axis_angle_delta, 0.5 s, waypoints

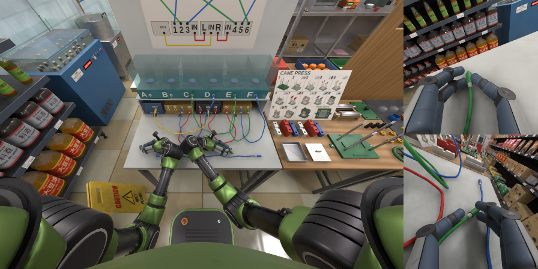R 471 -145 839, -11 -93 -34, -90 -5 44, 19, tips 0 -19 143, 12 16 147, -12 17 147. L 491 325 835, 11 94 -33, 89 -24 -38, 7, tips 0 8 145, 12 -20 147, -12 -13 146. Base. Head 0 55. Camera 102 0 1503, 57 0 -82, 0 -100 0

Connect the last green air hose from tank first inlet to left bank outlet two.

right position: 0.1 0.0 -0.3; rotation: -0.19 0.98 0.05 0.6; gripper: 2.5; thumb: 0.0 -0.7 0.4; index: 0.0 0.0 0.0; middle: 0.0 0.1 0.0
left position: 0.0 0.8 0.3; rotation: -0.88 0.22 0.43 0.3; gripper: 0.0; thumb: 0.0 -1.2 -0.5; index: 0.0 0.0 0.0; middle: 0.0 2.0 -0.9
base: 0.0 0.0 0.0
